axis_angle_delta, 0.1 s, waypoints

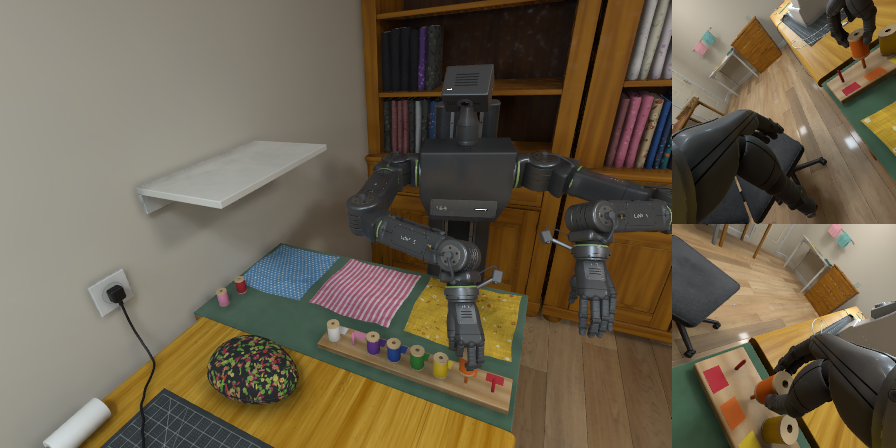R 652 10 91, 0 0 -100, 98 20 0, 24, tips 13 17 105, 20 53 105, 6 54 105, -9 36 47, -18 35 42. L 522 225 124, 0 0 -100, -100 0 0, 81, tips 13 10 103, 18 -89 104, 3 -90 105, -11 -90 102, -24 -88 86. Base. Camera 1212 -49 673, -85 -29 -45, -28 96 -9

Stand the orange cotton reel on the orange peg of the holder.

right position: -0.1 0.0 -0.8; gripper: 1.0; thumb: 0.1 1.6 -0.4; index: -0.2 -0.4 -0.1; middle: -0.1 -1.2 -0.5; ring: 0.1 -0.2 0.1; little: 0.1 -0.1 0.1
left position: 0.0 0.0 0.0; rotation: 0.83 -0.52 0.20 0.1
base: 0.0 0.0 0.1
